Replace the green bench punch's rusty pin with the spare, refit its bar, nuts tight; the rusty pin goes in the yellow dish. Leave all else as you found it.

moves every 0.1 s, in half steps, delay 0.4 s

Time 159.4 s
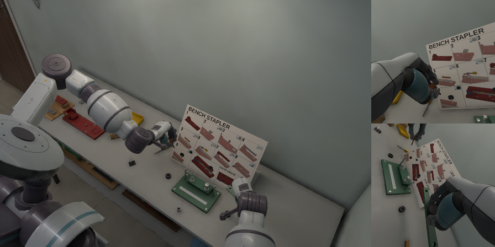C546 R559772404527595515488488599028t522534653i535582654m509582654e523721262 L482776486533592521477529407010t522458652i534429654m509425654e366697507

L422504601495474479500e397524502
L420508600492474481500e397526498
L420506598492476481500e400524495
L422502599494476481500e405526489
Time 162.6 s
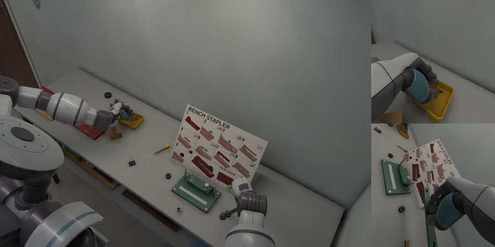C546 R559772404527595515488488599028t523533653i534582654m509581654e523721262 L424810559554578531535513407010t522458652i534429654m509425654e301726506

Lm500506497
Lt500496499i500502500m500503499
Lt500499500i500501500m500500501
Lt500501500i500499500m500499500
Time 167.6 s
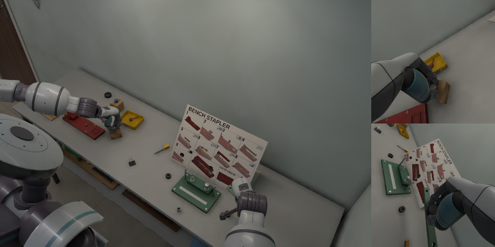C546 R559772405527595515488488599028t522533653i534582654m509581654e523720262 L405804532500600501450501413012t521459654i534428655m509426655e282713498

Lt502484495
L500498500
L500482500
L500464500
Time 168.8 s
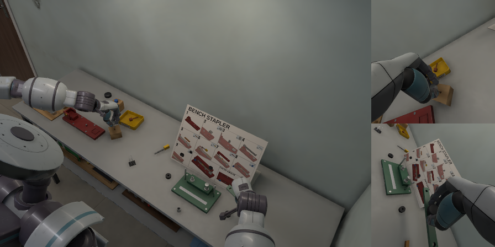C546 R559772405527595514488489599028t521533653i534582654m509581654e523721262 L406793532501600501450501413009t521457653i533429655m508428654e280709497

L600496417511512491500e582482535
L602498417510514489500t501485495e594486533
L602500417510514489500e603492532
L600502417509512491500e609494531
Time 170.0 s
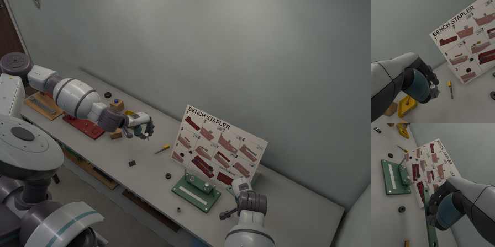C546 R559772405527595514488489599028t521533653i534582654m509581654e523721262 L457776492514598513438519424009t521457653i533429655m508427654e330697510

L605498421491494509500e641492460
L603500421491494509500e635498454
L603500421491496509500e630502447
L597510426493496509500e618512447
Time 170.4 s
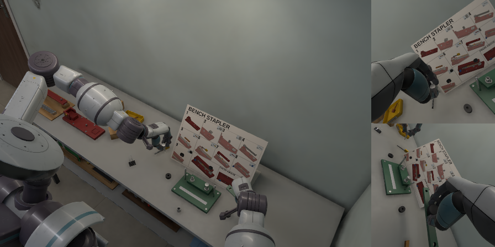C546 R559772405527595514488489599028t521533653i534582654m509581654e523721262 L478776476511599510437515424009t521457653i533429655m508427654e359695508

L570530447493496505500e588526459
L540550469496498503500e554532477
L513556492
Rt503531490 L502546500500500498500
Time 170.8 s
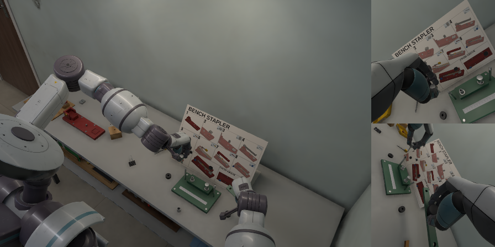C546 R559772405527595514488489599028t521533653i534582654m509581654e523721262 L499776460504600504440505421009t521457653i533429655m508427654e387694499

L498524502t500486496
L498510498
hold
hold
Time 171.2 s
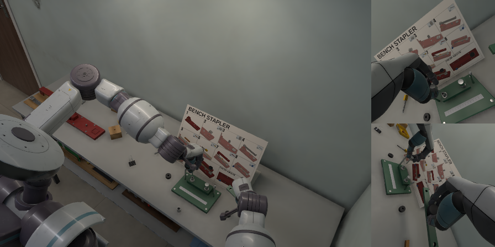C546 R560772404527595514488488599028t521533653i534582654m509581654e523721262 L510785452499600500441500419009t521457653i533429655m508427654e401700493

hold
hold
L500502500
L500504500
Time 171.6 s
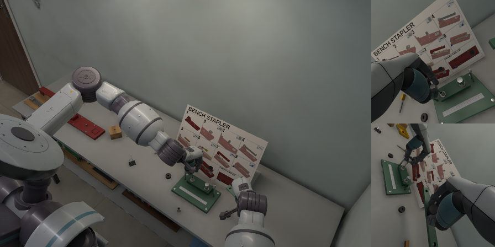C546 R559772405527595515488488599028t521533653i534582654m509581654e523721262 L510788452501600501441501419009t520457653i533429654m508427654e401702493

L500504500
L500504500
L500506500
L498506500
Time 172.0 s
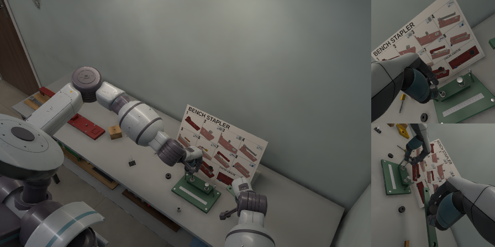C546 R559772405527595515488488599028t521533653i534582654m509581654e523721262 L510788452501600501441501419009t520457653i533429654m508427654e401702493

L498504500
L500502500
L500502500
hold
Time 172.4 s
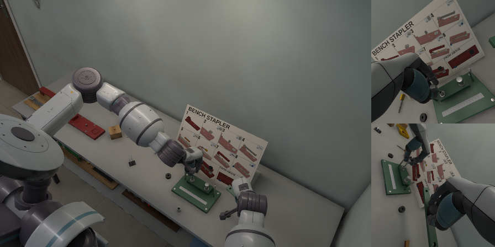C546 R559772405527595515488488599028t521533653i534582654m509581654e523721262 L510790452501600501441501419009t520457653i533429654m508427654e402703493

hold
hold
L500502500
L500506500
L500512500t502485495i499508497
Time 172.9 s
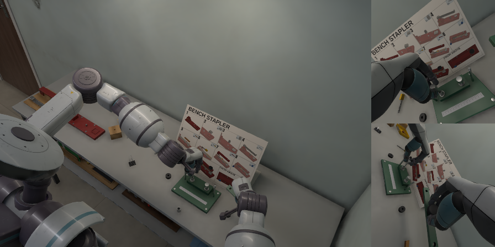C546 R559772405527595515488488599028t521533653i534582654m509581654e523721262 L510790452501600501441501419009t520457653i533429654m508427654e402704493

L500516500
L500514500
L498510500
L498506500
L498506500
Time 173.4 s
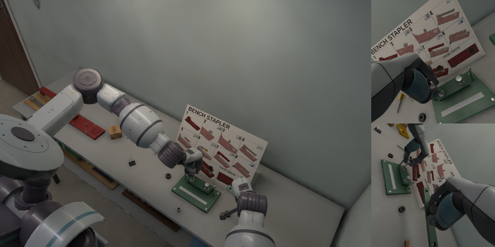C546 R559772405527595515488488599028t521533653i534582654m509581654e523721262 L510792452501600501441501419008t520457653i534430654m508427654e402705493

L500504500e504498497
L500506500e504498497
L500504500
L500506500
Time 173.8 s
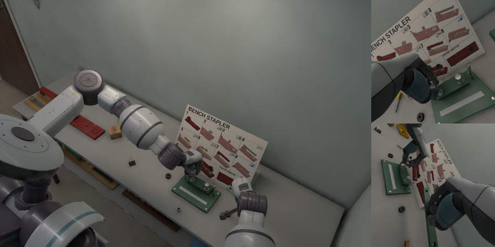C546 R559772405527595515488488599028t521533653i534582654m509581654e523721262 L509794452501600501441501419008t520457653i534430654m509427654e402706494

hold
Rt504531490
hold
hold
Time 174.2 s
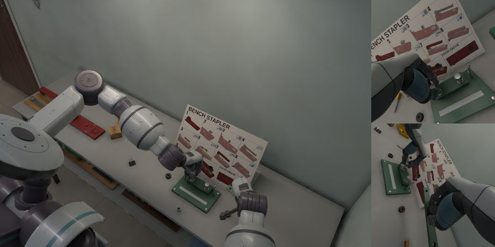C546 R559772405527595515488488599028t521533653i534582654m509581654e523721262 L510795452501600501441501419008t520457653i534430654m509427654e402706493

L498504500
L498510500
L498514500
L500512500
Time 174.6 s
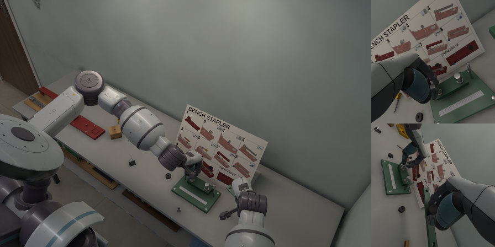C546 R559772405527595515488488599028t522533653i534582654m509581654e523721262 L510796452501600501441501419008t520457653i534430654m509427654e403707493

L500510500
L500506500t503486496m500508497
hold
hold
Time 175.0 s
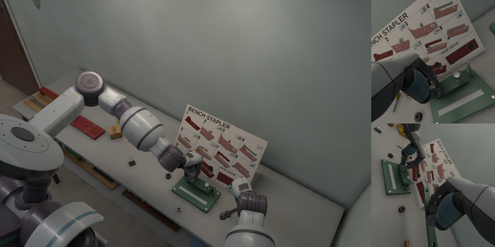C546 R559772405527595514488488599028t522533653i534582654m509581654e523721262 L509798452501600501441501419008t520457653i534430654m509427654e403708493

L500500500t502489497i498506498m500506498
Lt500496499i499502499m500502499
Lt499500500i500499500m500499500
Lt500501500
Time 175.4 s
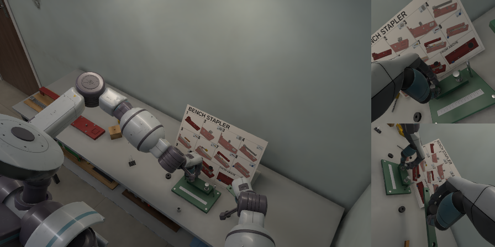C546 R559772405527595515488488599028t522533653i534582654m509581654e523721262 L510799452501600501441501419008t521457653i534430654m509427654e403709493

Li500499500m500499500
Lt500501500i500499500m500499500
Lt500502500i500497500m500497500
Lt501507500i500491500m500493500
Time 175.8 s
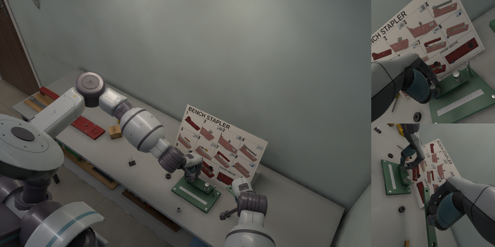C546 R559772405527595515488488599028t522533653i534582654m509581654e523721262 L510799452501600501441501419011t520459653i534428654m509426655e403709493

Lt501510500i500488500m500490500
Lt501511500i500487500m500489500
hold
Lt500503500
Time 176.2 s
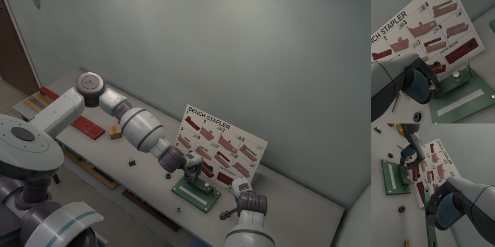C546 R559772405527595515488488599028t522533653i534582654m509581654e523721262 L510799452501600501441501419015t520461653i534426654m509424655e403709493

hold
hold
hold
hold
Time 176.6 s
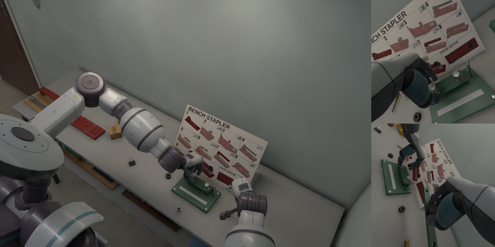C546 R559772405527595515488488599028t522533653i534582654m509581654e523721262 L510799452501600501441501419039t521472653i534412654m509412655e403709493

R498498502 L498496500
R486496514500498502500 L498482500
R469494532497494506500 L500464500e498476498
R448494556493488509500 L500450500e496462497
R432494574490484513500 L498446502500498500500
R424490585490482515500t502532489e551498588 L485446508500490500500
R420492588490482515500e550498595 L464458515500480502500
R419492590490482515500e547500601 L432476529500462502500
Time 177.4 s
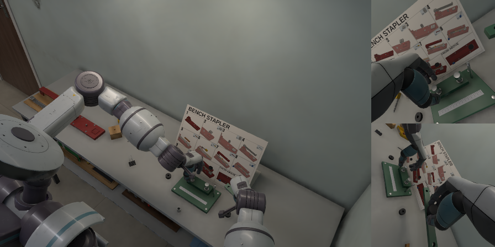C546 R557772407525596514486489598028t522533653i534582654m509581654e524721264 L510796452501600501441501419040t521472653i534412654m509412655e402707493

R418494588488482515500e544508609 L404500540498446502500
R420494588490482515500e538504608 L391508546498438500500
R424504583490482515500e532504609 L395518542500438500500
R441524565492486511500e521508584 L423544530500448502500
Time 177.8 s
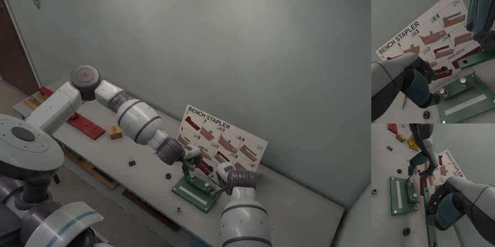C546 R542771423515598510476494597028t522533653i534582654m509581654e534722281 L507785454501600501447501415040t521472653i534412654m509412655e400699494

R460544545495490507500e512518558 L459572517501462504500
R481552522e504516527 L487586506501474504500
R493550505499498504500e502512514 L498590498502482502500
R500524500 L500572500502488500500
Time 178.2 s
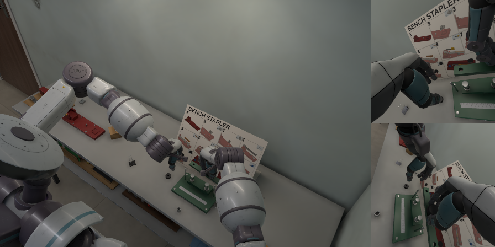C546 R525771440504600503464498593028t521533653i534582654m509581654e542723303 L486786462501600500483500401040t521472653i534412654m509412655e391700499

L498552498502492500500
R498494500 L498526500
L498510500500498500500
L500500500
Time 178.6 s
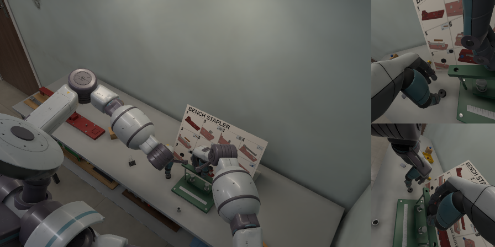C546 R519781446500600500460500591028t521533653i534582654m509581654e543726312 L481802464500600500504500400040t521472653i534412654m509412655e394710498

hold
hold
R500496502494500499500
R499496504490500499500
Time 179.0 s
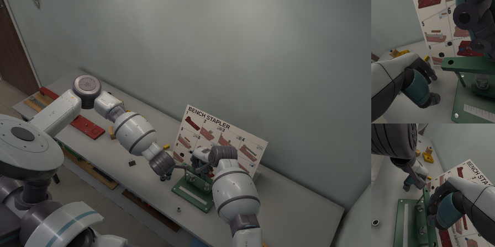C546 R519782446499600501460499591028t521533653i534582654m509581654e543726312 L481809464500600501508501400040t521472653i534412654m509412655e396716498

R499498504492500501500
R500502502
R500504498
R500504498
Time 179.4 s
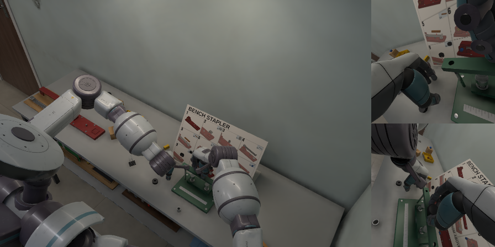C546 R519782446499600500460500591028t521533653i534582654m509581654e544726312 L481809464500600501508501400040t521472653i534412654m509412655e396716498

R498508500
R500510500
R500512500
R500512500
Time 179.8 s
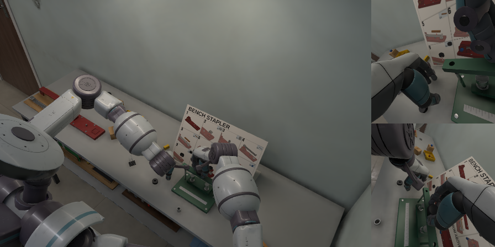C546 R519782447499600496460503591028t521533653i534582654m509581654e544726315 L481809464500600501508501400040t521472653i534412654m509412655e396716498

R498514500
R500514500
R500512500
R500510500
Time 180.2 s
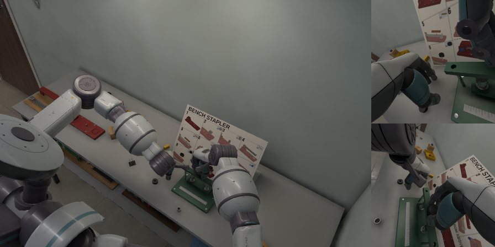C546 R519785447499600496460503591028t521533653i534582654m509581654e544727314 L481809464500600501508501400040t521472653i534412654m509412655e396716498

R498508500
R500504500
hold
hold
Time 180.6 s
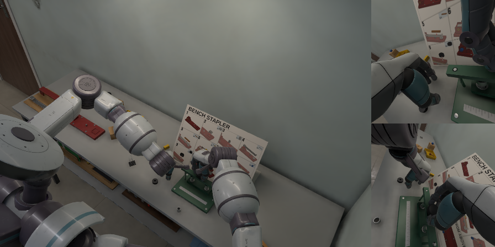C546 R519788447499600496460503591028t521533653i534582654m509581654e544728315 L481809464500600501508501400040t521472653i534412654m509412655e396716498

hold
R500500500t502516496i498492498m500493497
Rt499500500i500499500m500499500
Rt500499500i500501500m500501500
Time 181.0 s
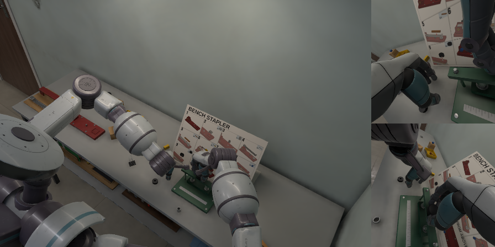C546 R519789447499600496460503591028t521533653i534582654m509581654e544729315 L481809464500600501508501400040t521472653i534412654m509412655e396716498

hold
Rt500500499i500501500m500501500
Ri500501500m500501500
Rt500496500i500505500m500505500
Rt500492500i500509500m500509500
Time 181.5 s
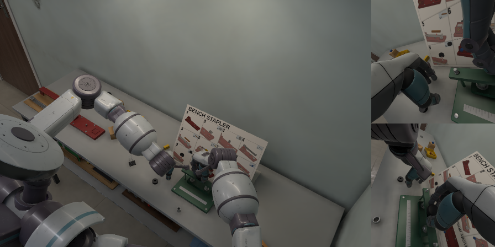C546 R519789447499600496460503591032t521531653i534583654m509582654e544729315 L481809464500600501508501400040t521472653i534412654m509412655e396716498

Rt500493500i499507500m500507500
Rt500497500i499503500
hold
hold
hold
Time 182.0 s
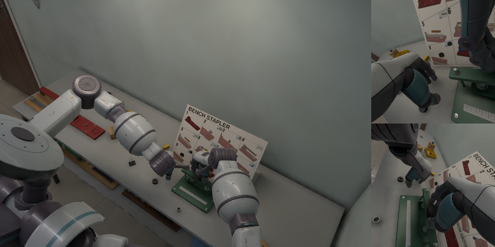C546 R519789447499600496460503591044t521526653i534590654m509589654e544729315 L481809464500600501508501400040t521472653i534412654m509412655e396716498

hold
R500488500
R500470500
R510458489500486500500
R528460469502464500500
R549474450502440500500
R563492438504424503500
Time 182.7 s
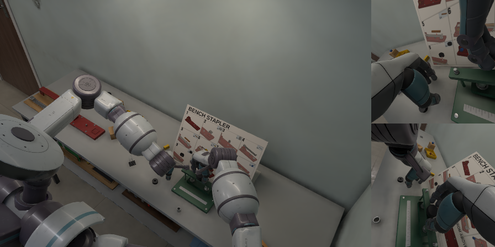C546 R519788447499600496460503591047t521524653i533592654m509591654e544729315 L481809464500600501508501400040t521472653i534412654m509412655e396716498

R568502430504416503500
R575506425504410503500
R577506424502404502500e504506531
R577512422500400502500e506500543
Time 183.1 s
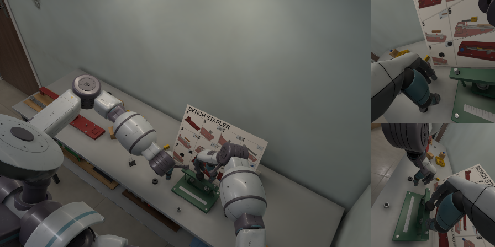C546 R526781440501600497435502576047t521524653i533592654m509591654e544728313 L481809464500600501508501400040t521472653i534412654m509412655e396716498

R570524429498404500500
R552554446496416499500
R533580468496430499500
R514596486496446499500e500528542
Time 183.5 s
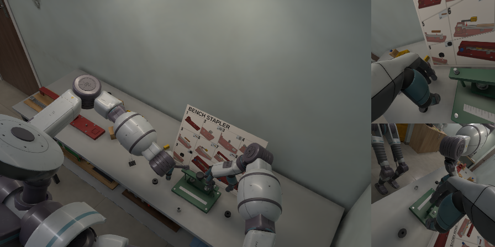C546 R541782425500600502403499523047t521524653i533592654m509591654e544730314 L481809464500600501508501400040t521472653i534412654m509412655e396716498

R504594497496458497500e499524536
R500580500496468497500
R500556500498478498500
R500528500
